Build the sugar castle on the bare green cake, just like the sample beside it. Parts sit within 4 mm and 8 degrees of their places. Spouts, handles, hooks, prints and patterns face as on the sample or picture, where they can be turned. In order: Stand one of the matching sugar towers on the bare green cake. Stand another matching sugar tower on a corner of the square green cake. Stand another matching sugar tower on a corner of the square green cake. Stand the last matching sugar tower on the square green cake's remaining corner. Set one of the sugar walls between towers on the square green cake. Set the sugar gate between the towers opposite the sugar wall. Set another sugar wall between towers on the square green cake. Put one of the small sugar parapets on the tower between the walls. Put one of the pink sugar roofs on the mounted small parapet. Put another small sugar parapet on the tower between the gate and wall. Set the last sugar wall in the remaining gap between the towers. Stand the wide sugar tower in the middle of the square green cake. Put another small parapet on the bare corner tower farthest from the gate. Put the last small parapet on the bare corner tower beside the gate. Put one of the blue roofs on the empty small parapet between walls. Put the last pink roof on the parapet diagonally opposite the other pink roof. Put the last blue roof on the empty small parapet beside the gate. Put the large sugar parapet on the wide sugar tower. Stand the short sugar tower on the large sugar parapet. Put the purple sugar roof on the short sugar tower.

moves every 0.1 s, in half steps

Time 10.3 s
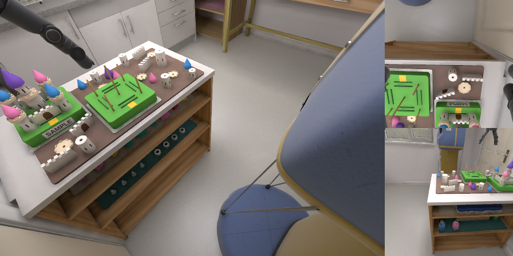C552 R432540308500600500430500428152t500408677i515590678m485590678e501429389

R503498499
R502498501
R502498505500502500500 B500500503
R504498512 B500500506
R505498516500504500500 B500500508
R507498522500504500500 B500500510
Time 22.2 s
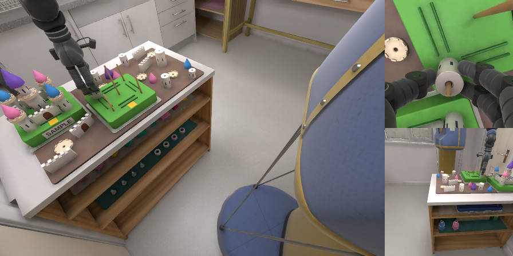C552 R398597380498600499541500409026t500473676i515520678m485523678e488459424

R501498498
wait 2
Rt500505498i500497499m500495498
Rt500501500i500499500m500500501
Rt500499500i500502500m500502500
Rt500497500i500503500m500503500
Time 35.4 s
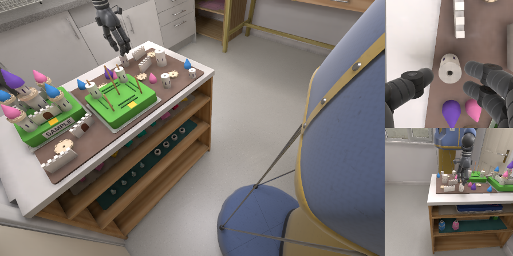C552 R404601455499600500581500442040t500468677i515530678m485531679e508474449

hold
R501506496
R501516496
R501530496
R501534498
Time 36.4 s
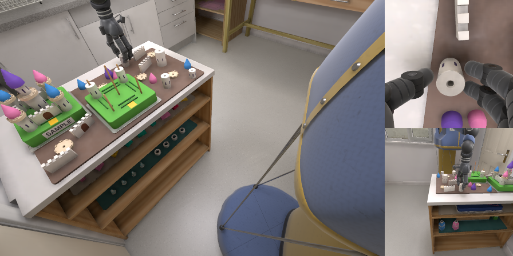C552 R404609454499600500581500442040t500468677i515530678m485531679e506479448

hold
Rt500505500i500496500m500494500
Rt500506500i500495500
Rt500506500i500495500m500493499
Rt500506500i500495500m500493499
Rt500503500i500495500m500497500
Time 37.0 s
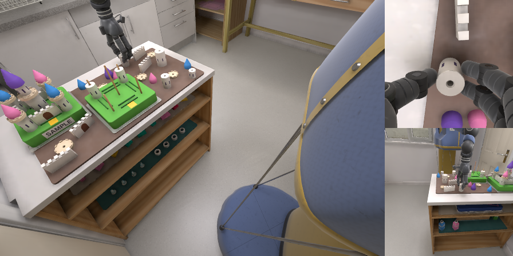C552 R404609454499600500581500442028t500474677i515525678m485525679e507479448

Rt500501500i500495500m500499500
Rt500504498i500498499m500496498
Rt500509497i500496498m500493498
R501494496t500510497m500493498
R501480496i500495498
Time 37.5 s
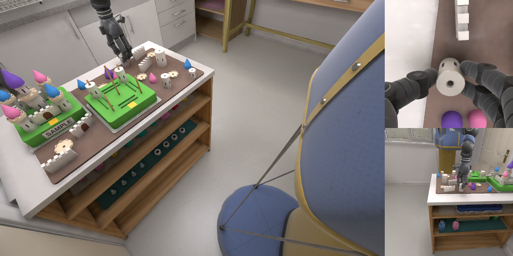C552 R404609454499600500581500442026t500475677i515523678m485525678e507479448

R501458496
R505426493500502500500
R508402484500506500500
R515390469500508500500t500509497i500494498m500491497
R525396453501510498500t500510497i500493498e521442505
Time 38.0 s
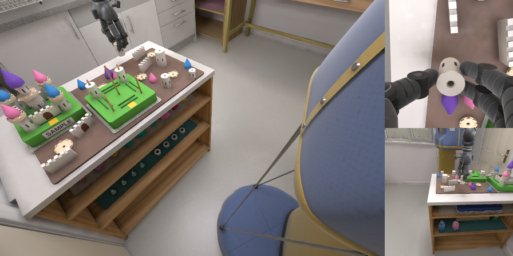C552 R406591452499600500579501439026t500476677i515523678m485525678e511468451

R535408436499510497500t500511496m500490497e525444507
R541424419499510497500
R547444406499512497500
R550462397499512497500
R554478394498510499500e516474503
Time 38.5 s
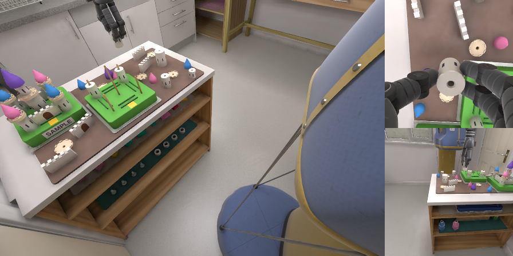C552 R417573431499600501573501432025t500476677i515523678m485524678e520457455

R556486392498510499500e510468497
R557492391499512497500e502478494
R555498390499512497500e499496497
R555500390499510497500e494504498
R556502392498510499500e492508497
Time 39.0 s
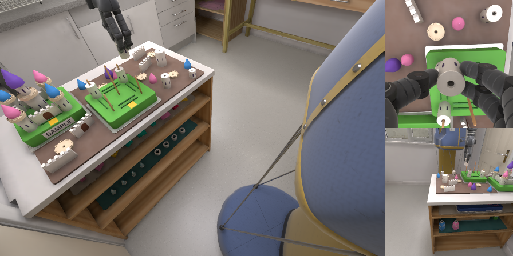C552 R431572404499600501566501425025t500476677i515523678m485524678e522451454

R554504392498510499500e487508494
R552508399499508497500e481510489
R537512424499504497500e482512492
R523516453
R512512479
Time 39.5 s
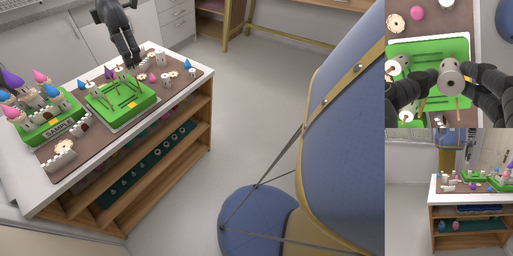C552 R442575383499600501562501421025t500476677i515523678m485524678e518452452

R505504491
hold
hold
R501502498498500499500
R499508497496500499500
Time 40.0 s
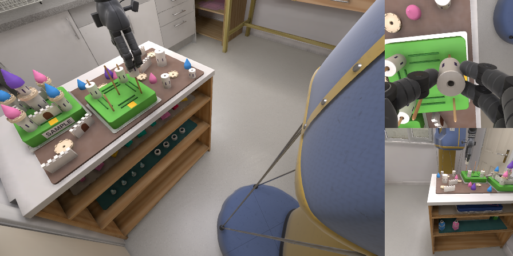C552 R443576382500600500562500421025t500476677i515523678m485524678e518453452

R500514500
R501516498
R501526496499500502500
R501538496
R501550496
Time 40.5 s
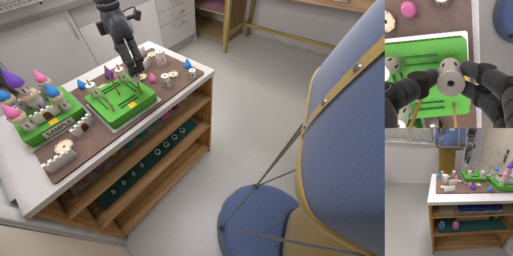C552 R443582382500600498562498421025t500476677i515523678m485524678e517458453

R501556498e487536500
R501554498e486534497
R501548496e488534498
R503534497e494526500
R503520499
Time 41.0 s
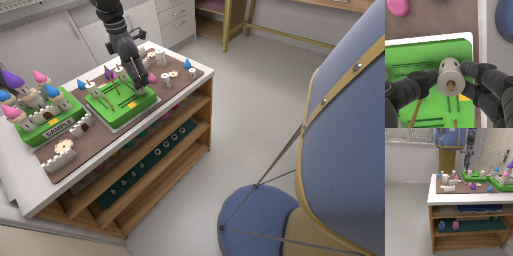C552 R443596382500600498562498421025t500476677i515523678m485524678e514466452

R501506498
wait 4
R501498498
hold
R501498498
hold
hold
Rt500505499i500496499m500495499
Rt500501500i500499500m500499500
Rt500498500i500502500m500501500
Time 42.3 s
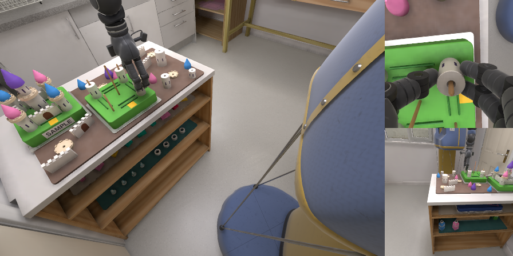C552 R443597383500600498562499421026t500475677i515524678m485525679e514467453

Rt500497500i500503500m500503500
Rt500496500i500504500m500504500
Rt500494500i500506500m500506500
Ri500504500m500504500
hold
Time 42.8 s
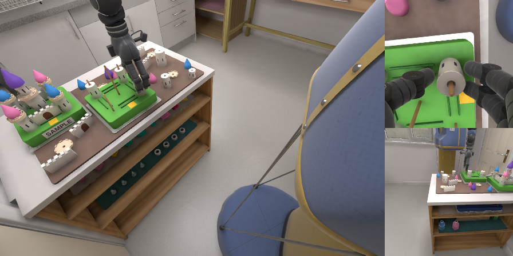C552 R443597383500600498562499421039t500469677i515530678m485531679e514467453

Rm500500499
hold
R501490498
R501476498
R503458499
R506440502500496500500
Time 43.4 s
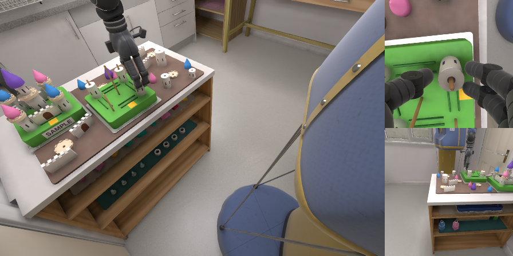C552 R443593383499600498562499421040t500468677i515530678m485531678e515464453

R519442517501490498500
R538462536503484499500
R555486555502478501500e563486539
R564498566500474500500e574494544
R564508566500472500500e575502545
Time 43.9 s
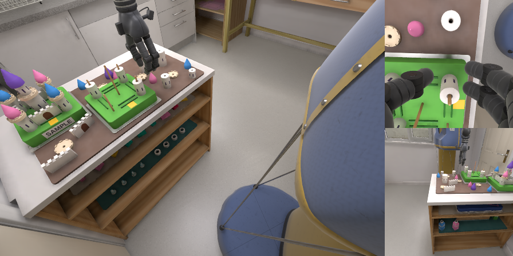C552 R453585394499600499573500432040t500468677i515530678m485531678e529458461

R558522558500474500500e563510537
R546538545503476499500e546522531
R535556533503476499500e526534522
R521560520502482501500e514538515
R512548508502490501500e502530507
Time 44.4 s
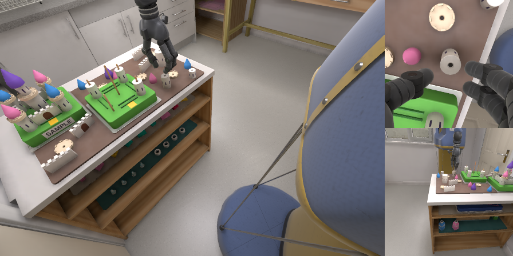C552 R463597406499600499586500449040t500468677i515530678m485531678e539463468

R506528502
hold
R501500496500500500500
hold
hold
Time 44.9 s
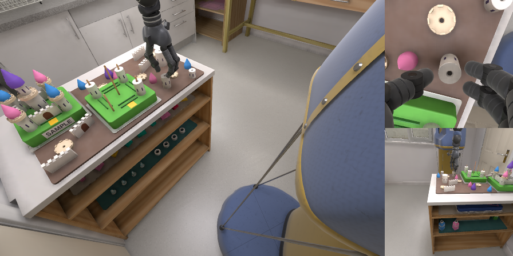C552 R464601407500600500587500451040t500468677i515530678m485531678e539466468

R499506497
R499518497
R501530496
R501534496
R501528498
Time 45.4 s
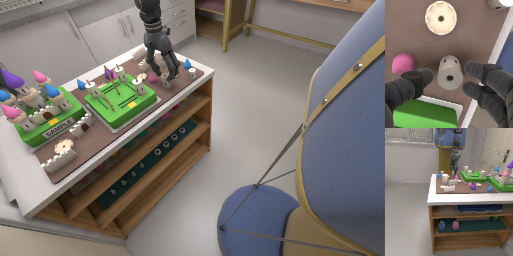C552 R464607406500600500587500451040t500468677i515530678m485531678e537470468

R501518498
R501506498
hold
hold
Rt500505500i500496500m500496500
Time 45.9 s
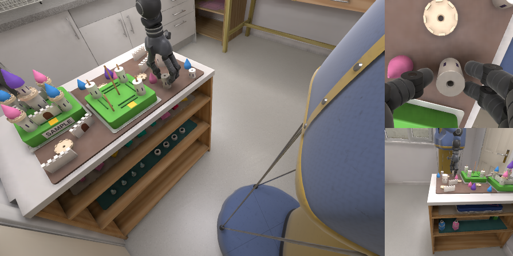C552 R464610406500600500587500451040t500468677i515530678m485531678e537472468

Rt500506500i500495500
Rt500506500i500495500m500496500
Rt500506500i500495500m500496500
Rt500506500i500495500m500496500
Rt500500499i500495500m500501500
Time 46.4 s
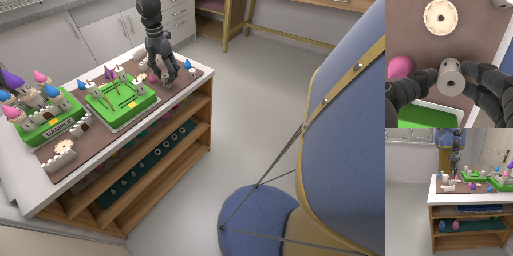C552 R464609406500600500587500451028t500475678i515524679m485527678e537471468

Rt500504498i500498499m500498499
Rt500508497i500496498m500495498
R501494498t500509497i500496498
R501480498t500508498i500495498m500495499
R499462496e508476501
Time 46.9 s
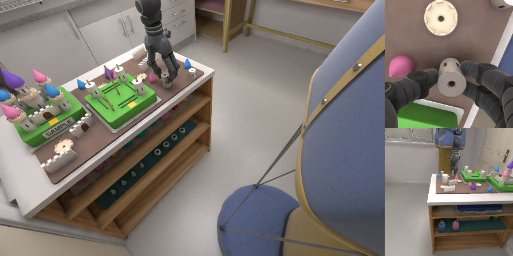C552 R464607406500600499587500451027t500476676i515524678m485527678e537471468

R496432492500502500500t500507498e513458500
R491406489500504500500m500494499e512448496
R483394477500506500500t500508497i500493498m500493498e503448491
R471400467501508498500t500509497m500492498e484448480
R459412454501510498500i500492498e462454468
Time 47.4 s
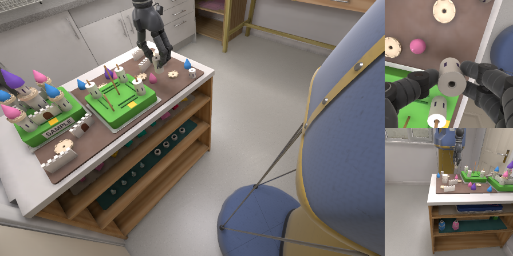C552 R459584402499600500584500446026t500476676i515524678m485526678e538458466

R448426442501510498500t500509497e451464464
R438442430500510500500e437472455
R431456423500510500500e425478447
R427470418500510500500e418488442
R426480415500510500500e417498440
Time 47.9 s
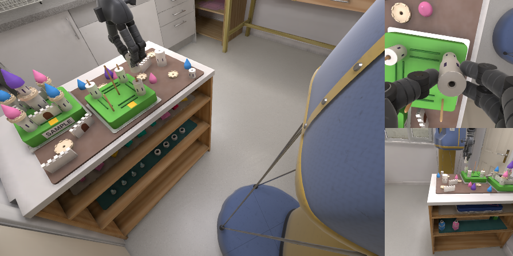C552 R442573383500600500579500439026t500476676i515523678m485526678e520449453

R426490415500510500500e417506435
R424496414499510502500e419510434
R427502418499508502500
R431506423501508503500
R450512443
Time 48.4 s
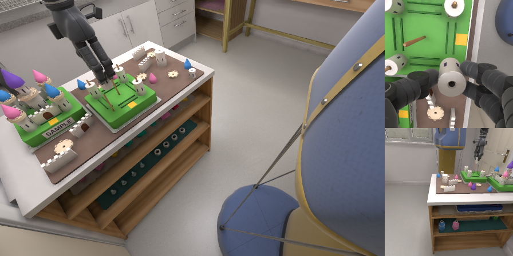C552 R423573362500600500574500432026t500476676i515523678m485526678e500451434

R472516465
R490510486
hold
hold
hold
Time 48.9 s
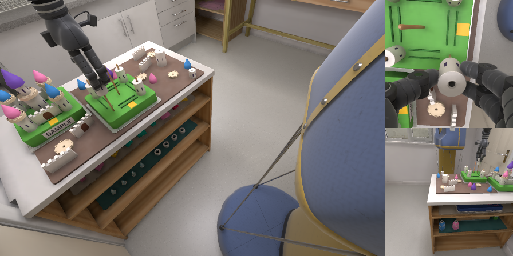C552 R421575359499600500574500432026t500476676i515523678m485526678e495453431

hold
hold
R501498496
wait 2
R501500498496502499500
R498504499494502498500
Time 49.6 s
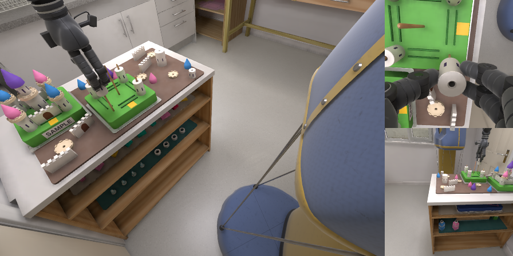C552 R421576359500600499573500432026t500476676i515523678m485526678e496454431

R500508500496502499500
R500510500498502499500
R501514498
R501520498
R501532496e492520497
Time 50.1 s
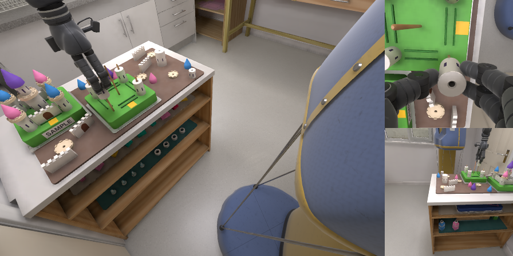C552 R421580359501600497572497431026t500476676i515523678m485526678e495457432

R501544496e489530496
R501552496e491536501
R501552498e491538501
R501546498e493534502
R503540497e491530497
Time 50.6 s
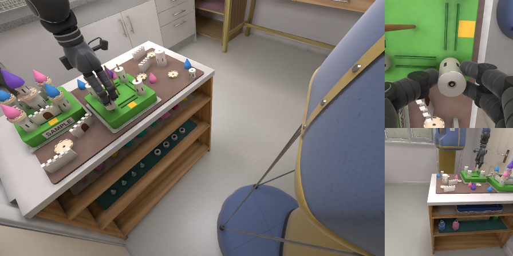C552 R421593359501600497572497431026t500476676i515523678m485526678e493465432

R501526496
R501516498
R501506498
hold
hold
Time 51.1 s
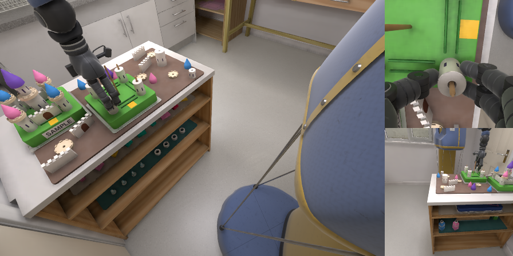C552 R421598359500600497572497431027t500475676i515524678m485527678e492468431

Rt500507498i500494498m500494498
Rt500502499i500498499m500498499
Rt500499500i500501500m500501500
Rt500498500i500502500m500502500
Rt500497500i500503500m500503500
Rt500496500i500504500m500504500
hold
Rt500497500m500501500
R501496498t500498500i500501500m500499500
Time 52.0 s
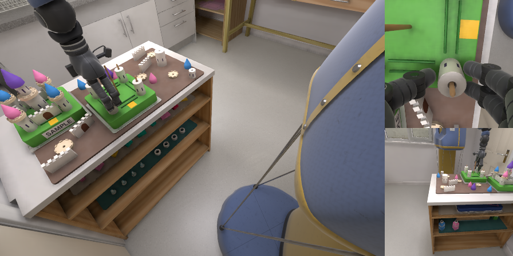C552 R421598359501600497572497431037t500471677i515529678m485531678e492468431

R501484498i500501500
R501468496
R498450493
R491440484
R475450462
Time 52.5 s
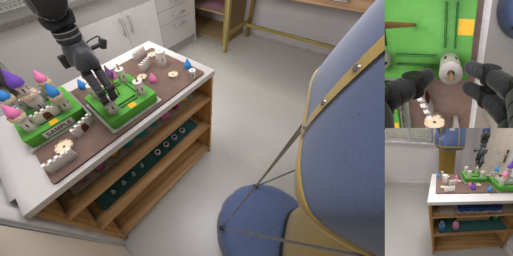C552 R420589358500600497572498431038t500469677i515529678m485530678e493463431

R458472437499500497500e458492443
R445490420e445502426
R438496415499500497500
R439500413499500497500
R441504414499500497500
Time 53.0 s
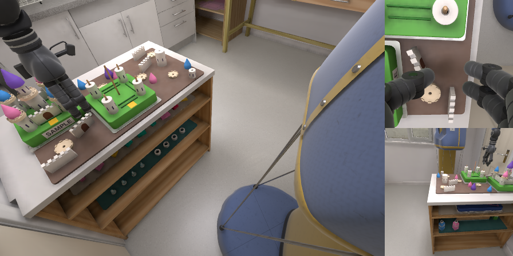C552 R406586339503600495572494431038t500469677i515529678m485530678e480463412

R442508412499500497500
R441514414e450524405
R444528417498500499500e454532406
R450542425
R463558443500502500500
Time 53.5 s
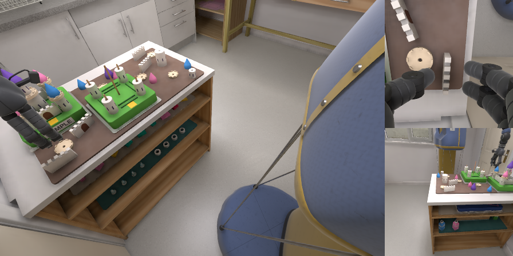C552 R392592318506600494572491431038t500469677i515529678m485530678e468470388

R473562461500502500500
R486554478
R497538490
R503518499
R502504501
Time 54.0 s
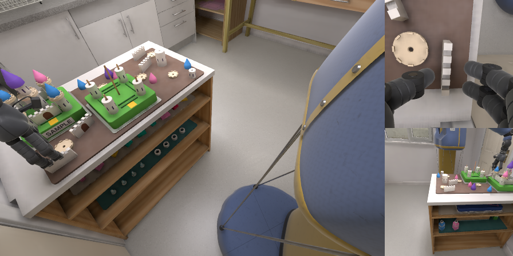C552 R388604312507600494572491431038t500469677i515530678m485530678e464479380

hold
hold
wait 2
R502498501
hold
hold
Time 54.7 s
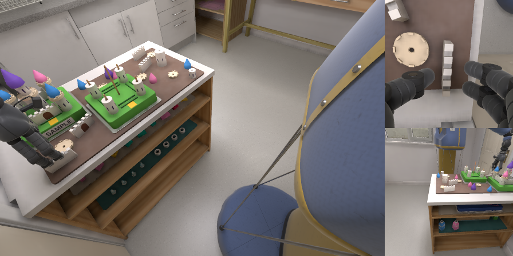C552 R388604312506600494572491431038t500469677i515530678m485530678e465479380

R503498499
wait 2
R503508499t500505500i500495500m500495500
R502520501
R502532501t500505500i500495500m500495500
R501536498t500504500i500495500m500495500
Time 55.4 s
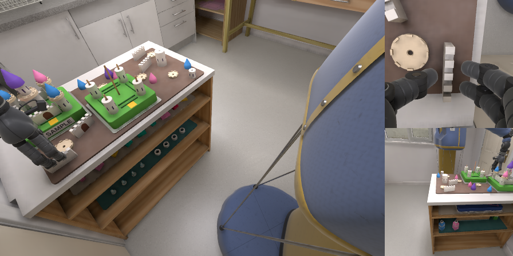C552 R388608313506600494572491431029t500474677i515525678m485526678e464482380

R503532497t500501500i500499500m500499500
R503522497t500505499i500497499m500497499
Rt500501500i500499500m500499500
Rt500504498i500496499m500497499
Rt500499501i500499501m500499501
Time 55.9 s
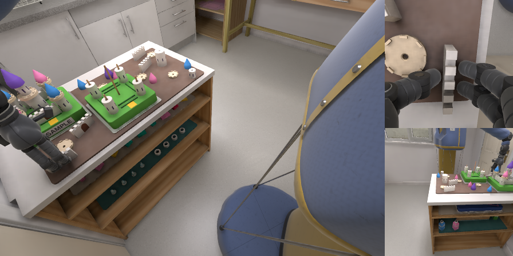C552 R388614313506600494572491431020t500479675i515521677m485522677e464486380

Rt500502500i500499500m500499500
Rt500501501i500498501m500498501
Rt500504500i500495500m500496500
Rt500504500i500495500m500495500
Rt500504500i500494500m500495500
Rt500504500i500495500m500495500
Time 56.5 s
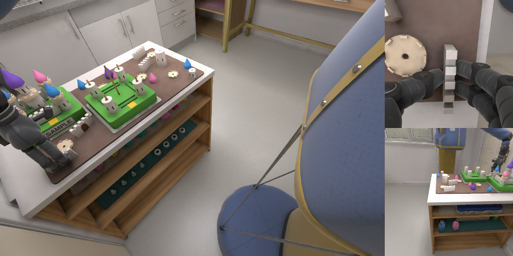C552 R388614313506600494572491431011t500483677i515515678m485516678e464486380

Rt500499500i500499500m500495500
Rt500502499i500498499m500499499
Rt500506497i500495498m500497498
Rt500510496i500493497m500495497
Rt500510496i500493497m500494497
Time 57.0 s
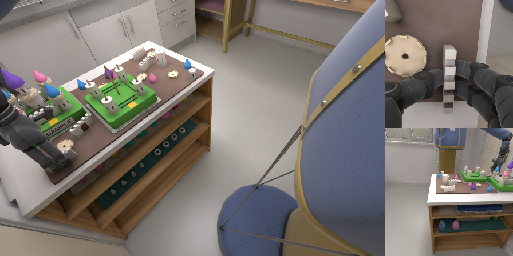C552 R388614313506600494572491431008t500483676i515514678m485515677e464486380

R501496498i500493497m500494498
R501482498
R503464499
R503436503e503458503
R506414508
